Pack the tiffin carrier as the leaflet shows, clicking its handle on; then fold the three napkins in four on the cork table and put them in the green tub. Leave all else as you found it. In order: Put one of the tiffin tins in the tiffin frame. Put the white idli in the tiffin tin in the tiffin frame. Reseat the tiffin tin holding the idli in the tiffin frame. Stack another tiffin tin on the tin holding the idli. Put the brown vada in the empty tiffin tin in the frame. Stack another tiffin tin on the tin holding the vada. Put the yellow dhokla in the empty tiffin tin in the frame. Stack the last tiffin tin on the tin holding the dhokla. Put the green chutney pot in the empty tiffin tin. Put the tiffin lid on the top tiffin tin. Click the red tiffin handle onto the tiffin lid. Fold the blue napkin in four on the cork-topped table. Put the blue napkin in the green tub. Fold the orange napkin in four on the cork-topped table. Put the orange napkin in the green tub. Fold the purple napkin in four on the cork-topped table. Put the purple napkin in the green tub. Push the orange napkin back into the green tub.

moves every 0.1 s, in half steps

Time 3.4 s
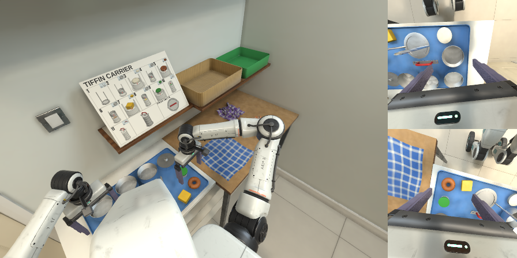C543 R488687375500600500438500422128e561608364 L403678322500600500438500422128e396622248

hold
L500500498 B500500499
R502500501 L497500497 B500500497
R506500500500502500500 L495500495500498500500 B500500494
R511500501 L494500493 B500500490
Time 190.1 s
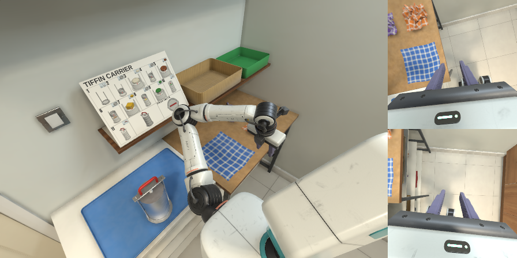C543 R624651316526594522564500423046e632582231 L574651378527594522564500423047e490610392

B563500500
B566500501
B568500501
B569500501
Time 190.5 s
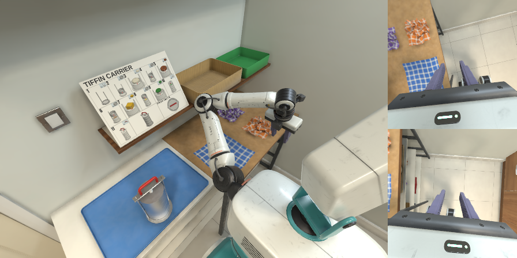C543 R647651335526594522564500423046e654582250 L596651397526594522564500423047e513610410

B570500501
B571500501
B571500501
B569500500
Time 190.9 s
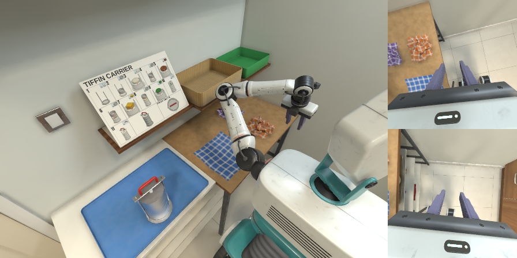C543 R672651356526594522564500423046e679582270 L621651417526594522564500423047e537610431

R500500500 B568500500
B566500501
B563500501
B560500501
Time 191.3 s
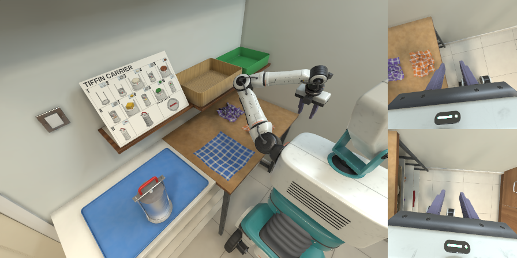C543 R695651375526594522564500423046e702582289 L643651436526594522564500423047e559610449

B557500501
B552500500
B547500500
B542500501
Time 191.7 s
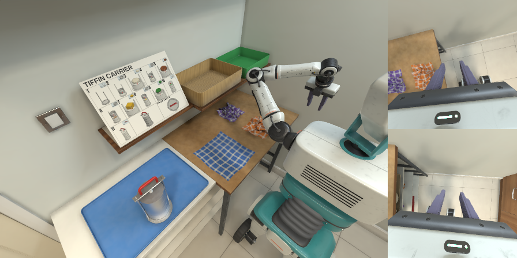C543 R713651390526594522564500423046e720582305 L661651452526594522564500423047e577610464

B537500501
B531500500
B525500500
B518500500
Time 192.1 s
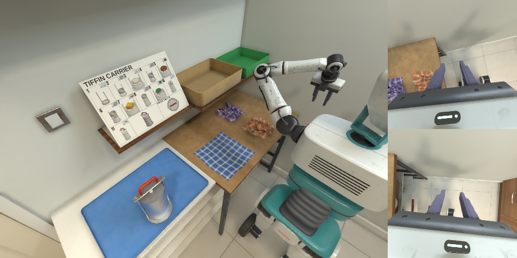C543 R724651399526594522564500423046e731582314 L672651461526594522564500423047e588610474

B511500500
B505500500
B501500503
B501500508
